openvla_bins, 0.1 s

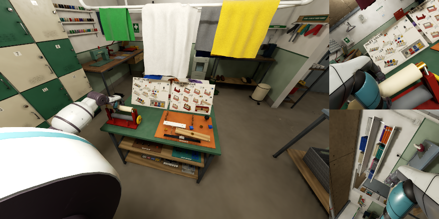R 647 367 84, 24 -72 65, 97 13 -22, 119, tips 21 -14 152, 30 130 154, 6 130 155. L -381 -14 946, 4 63 77, -23 76 -61, 37, tips 22 -29 153, 30 -86 154, 6 -87 154. Base. Head 37 39. Camera 749, 0 -78 -63

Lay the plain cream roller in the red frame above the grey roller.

128 128 128 128 128 128 255 128 128 128 128 128 128 128 128 128 128 128 129 128 128 128 46 128 128 128 128 128 128 128 128 128 128 128 128 128 128
